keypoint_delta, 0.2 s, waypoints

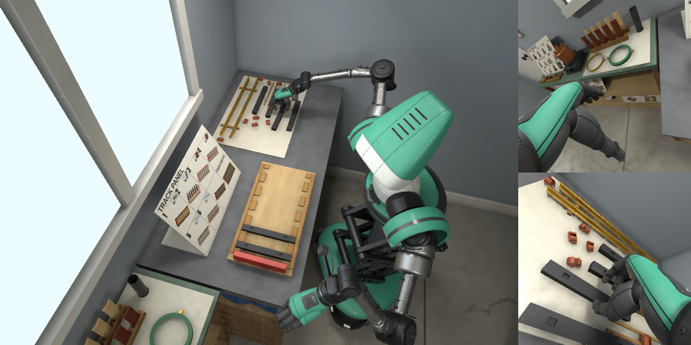R 105 1189 1297, 0 100 0, -94 0 34, 21, tips 15 22 124, 16 72 125, 6 43 74, -10 40 66, -21 39 60. L 110 1020 278, -1 100 1, 95 1 30, 96, tips 15 12 123, 21 -106 124, 4 -106 125, -13 -107 122, -28 -104 102. Base. Camera 2046, 0 80 60, 100 0 0

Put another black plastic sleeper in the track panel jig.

R502526500502501499494501501t500500500i500500500m500500501r500500500l500500500 L499500500502500499502500501 B500500500
